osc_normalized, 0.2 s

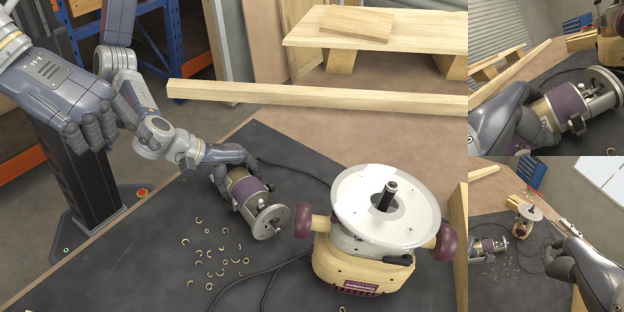R 529 -187 344, 5 14 -99, 93 35 10, 0, tips 33 78 94, 28 106 124, 6 41 64, -9 37 59, -22 38 54. L 542 87 28, 42 12 -90, -35 -89 -29, 48, tips 17 -7 124, 20 -71 125, 3 -67 126, -12 -72 122, -28 -93 108. Camera 874 -351 667, -45 55 -70, 76 65 1

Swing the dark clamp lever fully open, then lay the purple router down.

[-0.026, 0.077, -0.088, 0.068, 0.044, 0.058, 1.00, 0.000, 0.000, 0.000, 0.000, 0.000, 0.000, 0.000, 0.000, 0.000, 0.000, 0.000, 0.000, 0.000, 0.000, 0.000, 0.004, 0.001, 0.098, -0.002, -0.004, -0.011, 0.33, -0.008, 0.000, 0.000, 0.000, 0.000, 0.000, 0.000, 0.000, 0.000, 0.000, 0.000, 0.000, 0.005, -0.002, -0.002]
